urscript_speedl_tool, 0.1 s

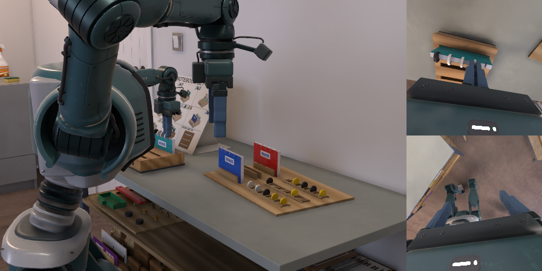R 25 207 966, 0 100 0, 6 0 -100, 110. L -130 433 1852, -1 100 0, 57 1 -82, 3. Base. Camera 546, 0 23 97, 100 0 0

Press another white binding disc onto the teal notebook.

speedl(in_tool([0.000, 0.000, 0.000, 0.00, 0.00, 0.00]), a=5) # right
rq_move(0) # right
speedl(in_tool([0.000, 0.000, 0.000, 0.00, 0.00, 0.00]), a=5) # left
rq_move(211) # left
set_base([0.000, 0.000, 0.00])
